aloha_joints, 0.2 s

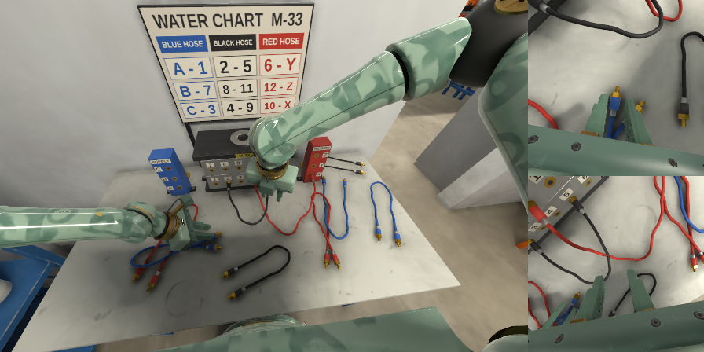R joints 120 15 -124 111 115 -70 134, 418 -64 180, 12 -4 -99, -42 -91 -1, 32. L joints 89 52 -124 118 65 -26 17, 392 139 49, 19 -55 -81, -93 -36 2, 23. Torso joints 365. Base. Camera 134 -9 580, 66 -8 -75, -12 -99 0
[1.545, 0.912, -2.169, 2.055, 1.139, -0.457, 0.293, 0.21, 2.086, 0.265, -2.160, 1.945, 2.014, -1.224, 2.334, 0.29, 0.365, 0.000, 0.000, 0.000]

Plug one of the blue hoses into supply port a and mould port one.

[1.474, 0.888, -2.131, 2.020, 1.065, -0.471, 0.351, 0.21, 2.086, 0.265, -2.160, 1.945, 2.015, -1.224, 2.335, 0.29, 0.365, 0.000, 0.000, 0.000]
